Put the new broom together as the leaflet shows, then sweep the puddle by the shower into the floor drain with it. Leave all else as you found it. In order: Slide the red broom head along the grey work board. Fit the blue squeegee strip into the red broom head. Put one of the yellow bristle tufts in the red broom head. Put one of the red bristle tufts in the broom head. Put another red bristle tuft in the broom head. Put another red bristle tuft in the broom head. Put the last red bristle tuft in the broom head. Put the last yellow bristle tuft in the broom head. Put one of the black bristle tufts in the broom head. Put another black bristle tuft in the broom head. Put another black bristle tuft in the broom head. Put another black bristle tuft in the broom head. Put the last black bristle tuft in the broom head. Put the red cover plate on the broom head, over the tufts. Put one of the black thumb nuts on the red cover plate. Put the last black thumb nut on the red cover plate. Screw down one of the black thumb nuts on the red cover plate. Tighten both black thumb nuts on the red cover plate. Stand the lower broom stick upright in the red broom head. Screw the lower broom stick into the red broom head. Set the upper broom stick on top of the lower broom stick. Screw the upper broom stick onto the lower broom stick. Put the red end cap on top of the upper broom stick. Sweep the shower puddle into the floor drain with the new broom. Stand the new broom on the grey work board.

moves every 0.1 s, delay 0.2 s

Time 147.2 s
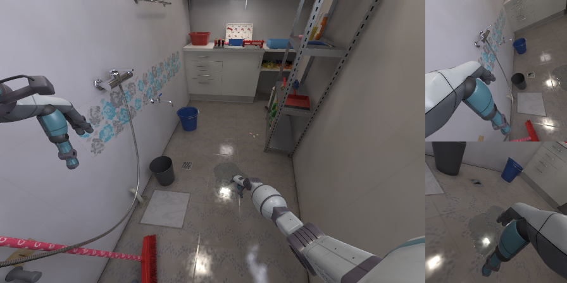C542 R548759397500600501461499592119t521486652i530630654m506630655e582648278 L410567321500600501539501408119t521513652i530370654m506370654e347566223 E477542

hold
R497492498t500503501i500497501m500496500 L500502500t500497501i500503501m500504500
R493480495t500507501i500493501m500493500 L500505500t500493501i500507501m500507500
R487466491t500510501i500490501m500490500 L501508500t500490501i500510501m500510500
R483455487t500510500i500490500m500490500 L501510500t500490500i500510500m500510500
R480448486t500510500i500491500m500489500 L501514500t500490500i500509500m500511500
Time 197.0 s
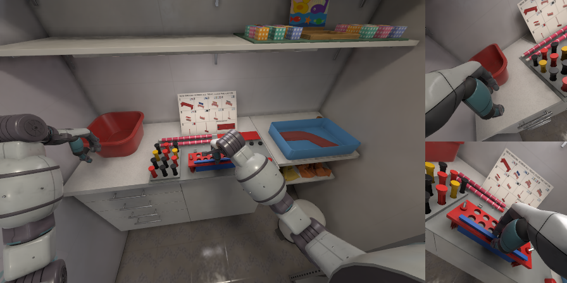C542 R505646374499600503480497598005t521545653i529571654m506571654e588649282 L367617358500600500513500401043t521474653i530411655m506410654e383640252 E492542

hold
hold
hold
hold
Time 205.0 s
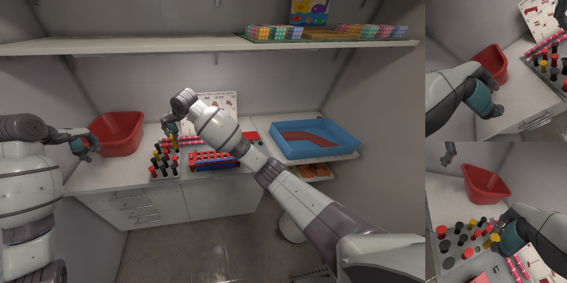C542 R450620391499600501428499570019t521539653i530582654m506575653e559617326 L367617357500600500513500401043t521474653i530411655m506410654e383640251 E492542

R542499480499519500500
R542502480500519499500
R543505481499519498500
R539509482499516499500
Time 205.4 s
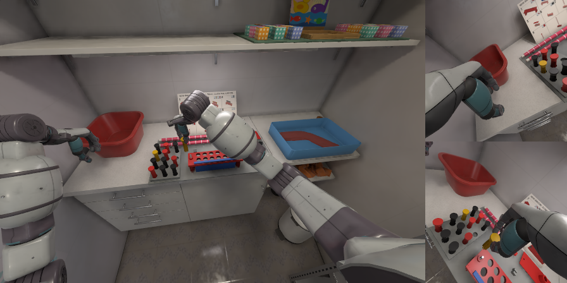C542 R467618383499600500449499586019t521539653i530582655m506575654e571621322 L367617357500600500513500401043t521474653i530411655m506410654e383640251 E492542

R529516487499510499500
R518519492
R507513497
hold
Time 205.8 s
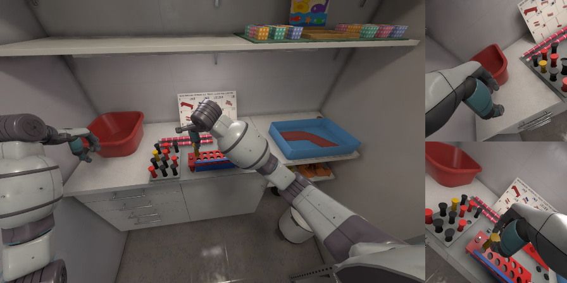C542 R481622377499600500466500594019t521539653i530582655m506575654e581626315 L367617357500600500513500401043t521474653i530411655m506410654e382640252 E492542

hold
hold
R501505500502500502500
R502509501503500505500
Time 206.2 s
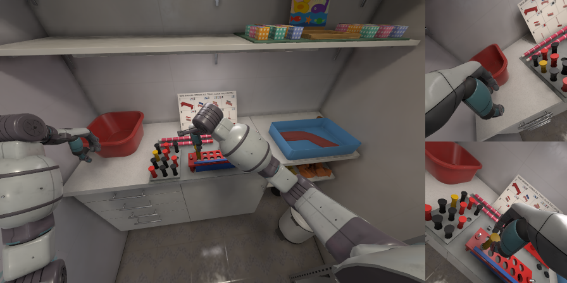C542 R482624376500600500466500594019t521539653i530582655m506575654e583627313 L367617357500600500513500401043t521474653i530411655m506410654e383640251 E492542

R502515501503500504500t506531488i499476491
R501517501
R500525500
R500532500
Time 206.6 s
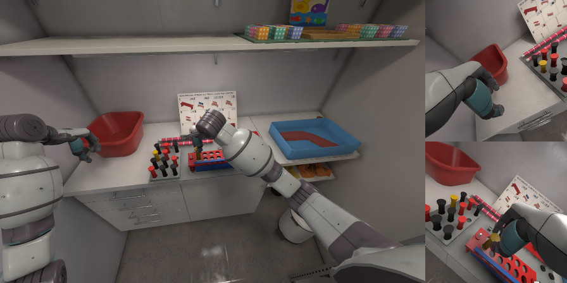C542 R482629377496600503466496594019t521539653i530582655m506575653e586631309 L367617357500600500513500401043t521474653i530411655m506410654e382640252 E492542

R500535500
R501531500e507508487
R500519499e506504492
hold
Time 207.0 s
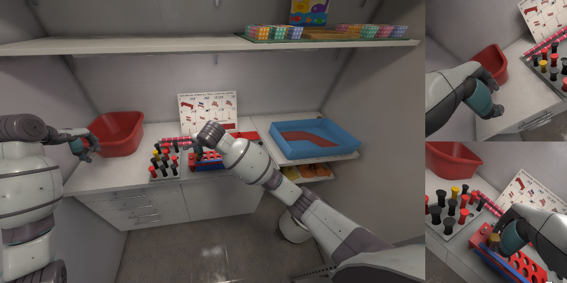C542 R482641376496600503466496594019t522539653i530582655m506574653e588634304 L367617357500600500513500401043t521474653i530411655m506410654e383640251 E492542

hold
hold
hold
R500501501t502516495i500487496m500497498
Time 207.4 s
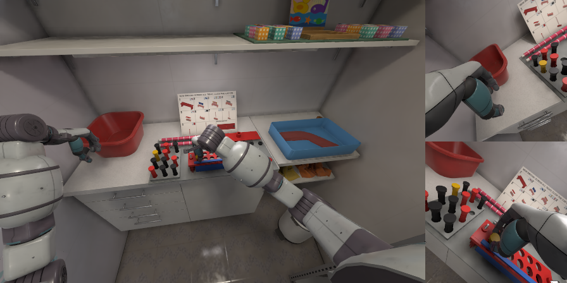C542 R482644377496600503466496594019t522539653i529582655m506575653e589635303 L367617358500600500513500401043t521474653i530411655m506410654e383640252 E492542

Rt501500500i500499500m500499500
R500500501t500499500i500501500m500501500
R499498500
R497490500500499500500t500499500i499500500m500501500
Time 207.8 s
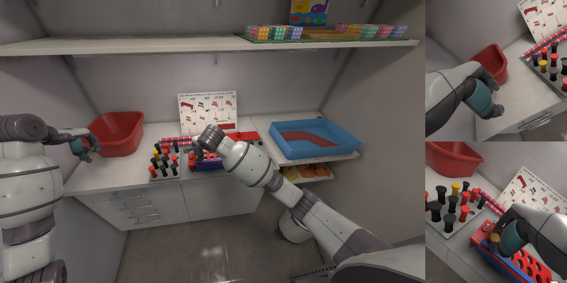C542 R482643377496600503466496594022t522537653i530583655m506575654e589635303 L367617357500600500513500401043t521474653i530411655m506410654e383640252 E492542

R493480500500497500500i500501500m500501500
R483478502500491500500t500496500i500504500m500506500
R473485502500486499500t500491500i500509499m500511500
R468493502499483498500t500490500i500506500m500511501
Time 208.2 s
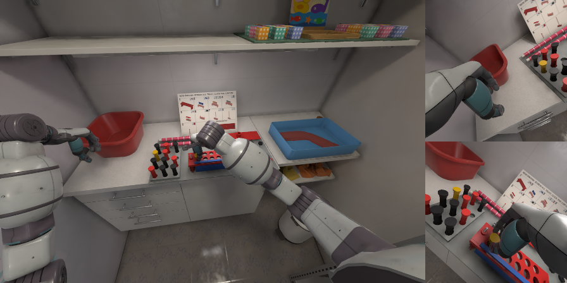C542 R480638377496600503463496593025t522536653i529585655m506577654e588634305 L367617357500600500513500401043t521474653i530411655m506410654e383640252 E492542

R467498502499482498500t500495500i500502500m500506501
R468500502499482499500i500498500
R467500502499483499500t500501500i500497500
R464502502499484499500i500497500
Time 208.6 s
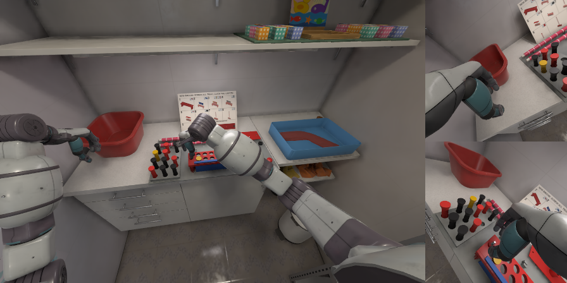C542 R468636377498600501442498582043t522527653i529591655m506588655e581629312 L367617357500600500513500401043t521474653i530411655m506410654e383640251 E492542

R461505502500485499500
R464508502500489500500
R472508501
R485505501500498501500
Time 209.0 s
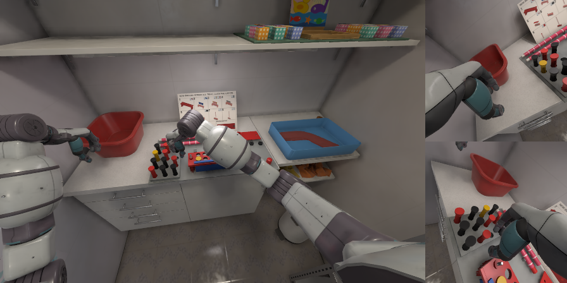C542 R453637378500600500426500567041t522527653i529588655m506588655e571626318 L367617357500600500513500401043t521474653i530411655m506410654e383640252 E492542

hold
hold
hold
hold
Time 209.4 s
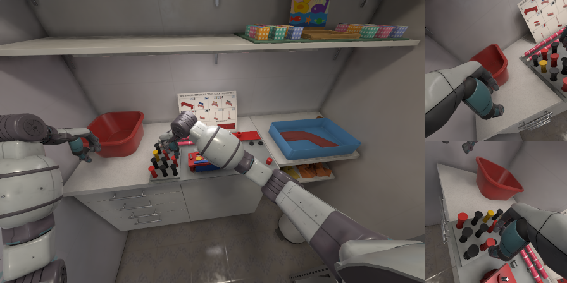C542 R448639379500600500424500565040t522527653i529588655m506588655e565626319 L367617357500600500513500401043t521474653i530411655m506410654e383640252 E492542

R500510500
R500518501500501499500e503504497
R501523500e504505495
R501518500500500500500
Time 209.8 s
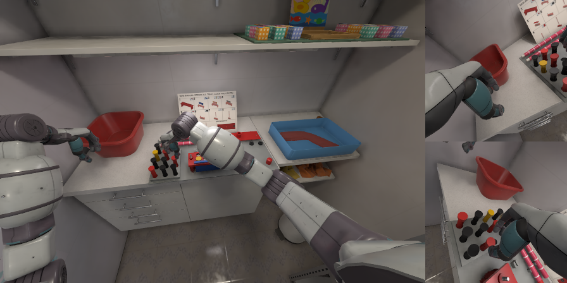C542 R448642379500600500424500565040t522527653i529588655m506588655e566627318 L367617357500600500513500401043t521474653i530411655m506410654e383640251 E492542

R501511500
hold
hold
hold
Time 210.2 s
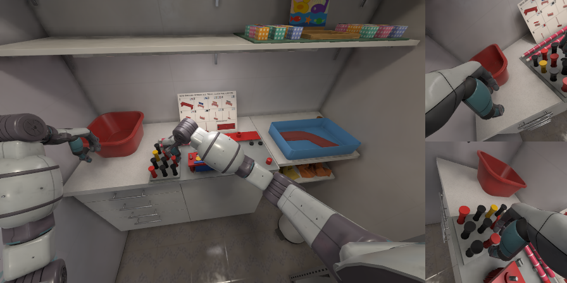C542 R448647379500600500424500565040t522527653i529588655m506588655e567628317 L367617357500600500513500401043t521474653i530411655m506410654e383640252 E492542

hold
Rt500501500i500498500m500498500
Rt500504500i500495500m500495500
Rm500495500
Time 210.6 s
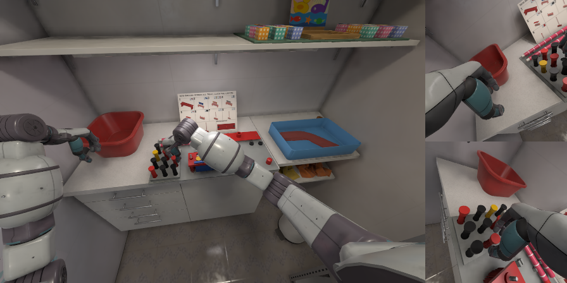C542 R448647379500600500424500565040t522528653i529588655m506588655e567628317 L367617357500600500513500401043t521474653i530411655m506410654e383640252 E492542

Rt499504500i500495500m500495500
Rt499503500i500495500m500495500
Rt500503500i500495500m500495500
Rt500504500i500495500m500494500
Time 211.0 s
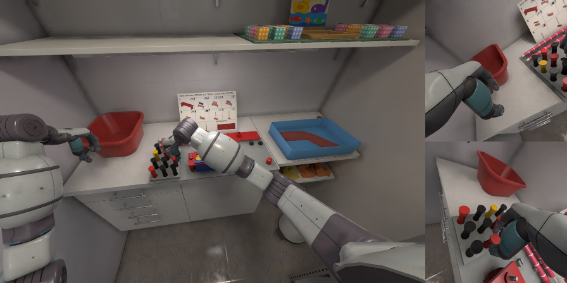C542 R448647379500600500424500565030t521532653i529582655m506582655e567628317 L367617357500600500513500401043t521474653i530411655m506410654e383640252 E492542

Rt500499500i501500500m500494500
Rm500494500
Rm500494500
Rt501508499i500494499m500499499
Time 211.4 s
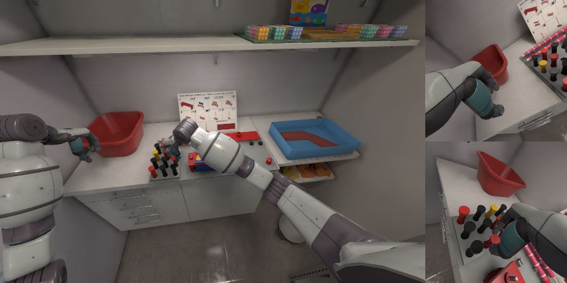C542 R448647379500600500424500565025t521532653i530580655m506575655e567628317 L367617357500600500513500401043t521474653i530411655m506410654e383640252 E492542

Rt502518496i499488497m500498498
Rt502520495i499487496m500498497
Rt502521494i499485495m500495497
Rt503524493i499482494m501494498
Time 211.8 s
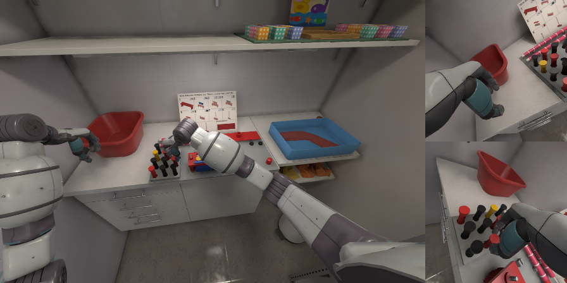C542 R448647379500600500424500565021t521534653i530579655m506572654e567628317 L367617357500600500513500401043t521474653i530411655m506410654e383640252 E492542

Rm501495498
R500498500
R500489500
R500477500
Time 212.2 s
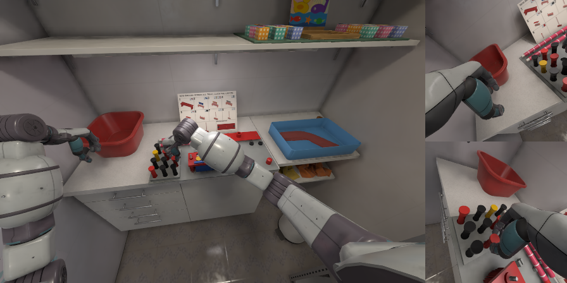C542 R448647379500600500424500565020t521535653i530579655m506572653e567628317 L367617357500600500513500401043t521474653i530411655m506410654e383640252 E492542

R500468501
R500463500
R500456500
R503450500500501500500
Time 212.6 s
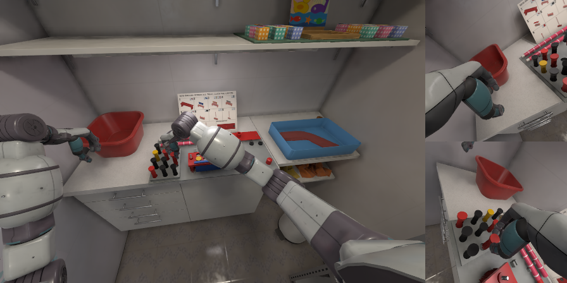C542 R448638379500600500424500565020t521535653i530579655m506572653e566625319 L367617358500600500513500401043t521474653i530411655m506410654e383640252 E492542

R516458500499507500500
R532472500499513500500
R545488500500517499500t504527491i500480493m500495498
R550495500500518499500t504530490i500478492m500494498
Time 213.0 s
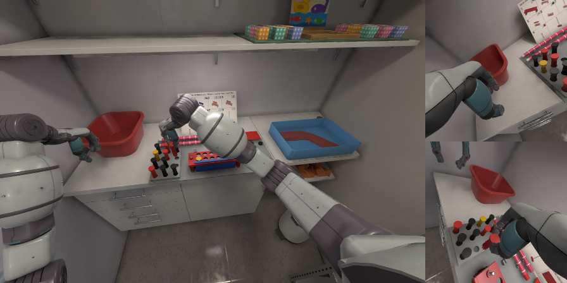C542 R454620379500600500430500571020t521535653i530579655m506572653e568619324 L367617358500600500513500401043t521474653i530411655m506410654e383640251 E492542

R551500499500519499500t505533488i499476491m500493497
R551501499500519500500
R551503499500519499500i498475490e534505486
R549507500499517499500e533504486
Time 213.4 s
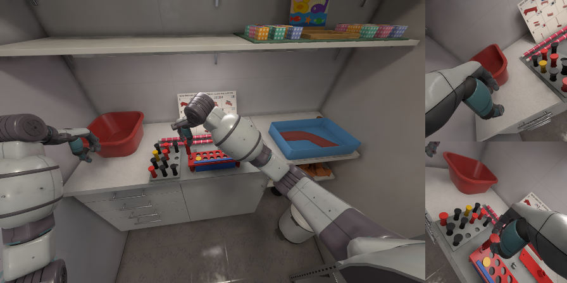C542 R474618379499600500451499587018t520536652i530579655m505571653e580622319 L367617357500600500513500401043t521474653i530411655m506410654e383640251 E492542

R537514500500512499500
R524520500
R510515500t505528490i499477491m501495498
Rt505522493i499481493m501497499
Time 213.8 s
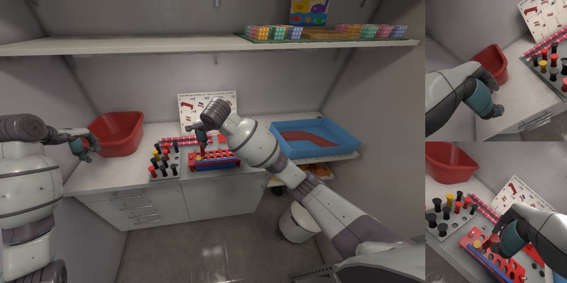C542 R489622378499600500466500594018t520537652i530579655m505571653e589623314 L367617357500600500513500401043t521474653i530411655m506410654e382640251 E492542

R499501500t505523493i499480493
Rt504522494i499481494
hold
hold
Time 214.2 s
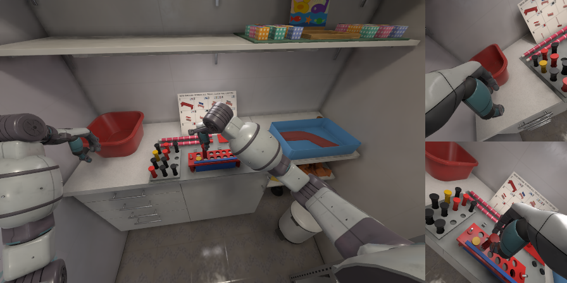C542 R490625378500600500466500594019t521536653i530580655m506571654e592625312 L367617357500600500513500401043t521474653i530411655m506410654e383640251 E492542

R502505500501500501500
R503511500502500502500
R503516500
R502518500
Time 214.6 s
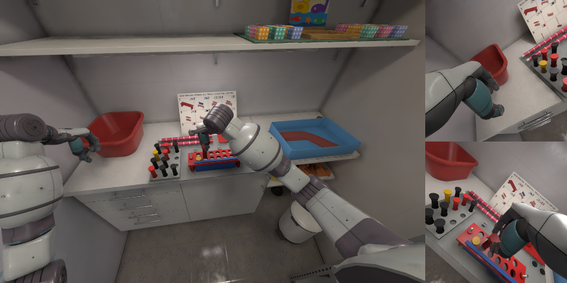C542 R491626378499600501466499594019t521536653i530580655m506571654e593625311 L367617357500600500513500401043t521474653i530411655m506410654e383640251 E492542

R501525500
R500532500
R500532500
R500527500
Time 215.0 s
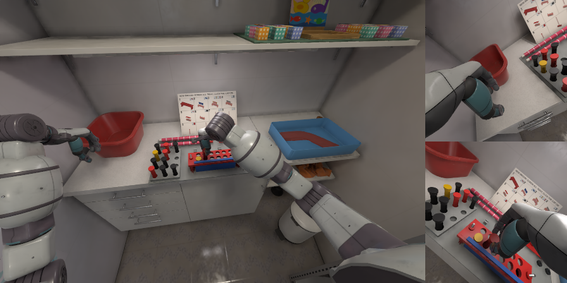C542 R491636378498600502466498594019t521536653i530580655m506572654e596629306 L367617357500600500513500401043t521474653i530411655m506410654e383640251 E492542

R500516500
hold
hold
R500501500
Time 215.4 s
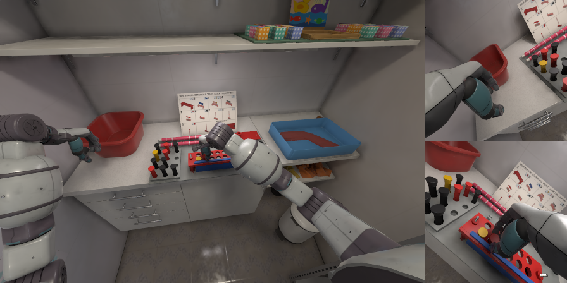C542 R491643379498600502466498594019t521536653i530580655m506572654e596632302 L367617357500600500513500401043t521474653i530411655m506410654e383640252 E492542

hold
Rt502511497i500490497m500499499
Rt499500500i500499500m500499500
Rt500499500i500501500m500501500
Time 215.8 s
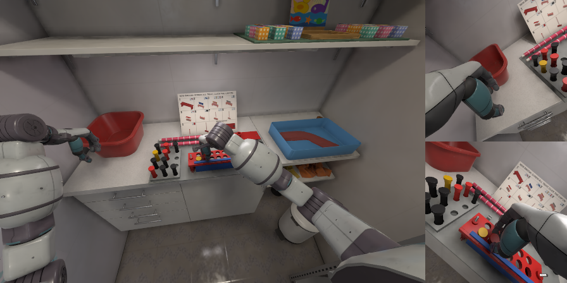C542 R491643379498600502466498594019t521536653i530580655m506572654e596632302 L367617357500600500513500401043t521474653i530411655m506410654e383640252 E492542

hold
Rt500499500i500501500m500501500
Rm500502500
Rt500495500i499504500m500506500
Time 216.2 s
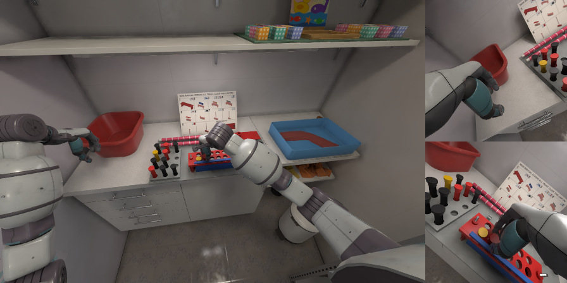C542 R491643378498600502466498594023t521534653i531582655m506573654e596632302 L367617357500600500513500401043t521474653i530411655m506410654e383640252 E492542

Rt500491500i499507499m500514500
Rt500489500i499507499m500513500
Rt500490500i500503499
Rt500495500
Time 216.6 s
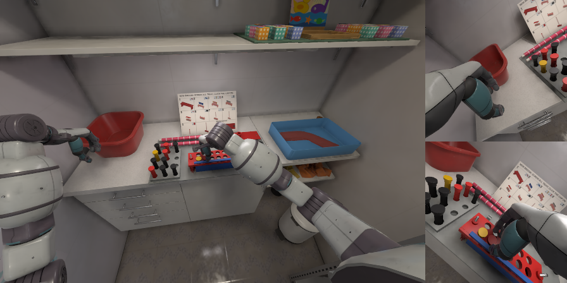C542 R491644378498600502466498594036t521529653i530587655m506583654e596632302 L367617357500600500513500401043t521474653i530411655m506410654e383640251 E492542

Rt500502500i500499500
Rt500505500
hold
R498494500t500503500
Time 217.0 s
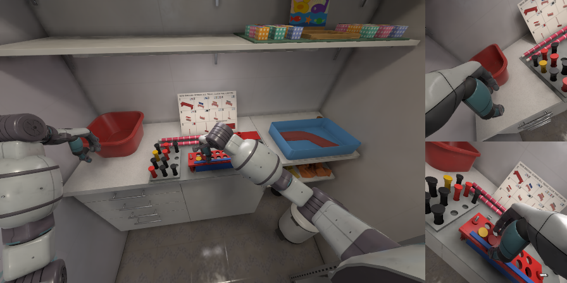C542 R491644378498600502466498594043t521525653i530589654m506588654e597632302 L367617357500600500513500401043t521474653i530411655m506410654e383640252 E492542

R495483501500499500500
R483478504500495500500
R467483507500490500500e477489523
R453492510499486499500
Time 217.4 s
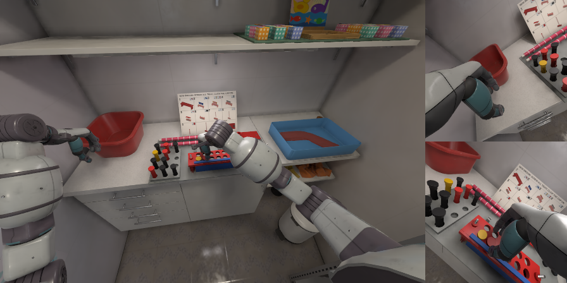C542 R490639379498600502465497594040t521528653i530589654m506588654e595631304 L367617357500600500513500401043t521474653i530411655m506410654e383640251 E492542

R448497511499484499500
R447499511499483500500
R448500511500483500500
R448500511500484500500
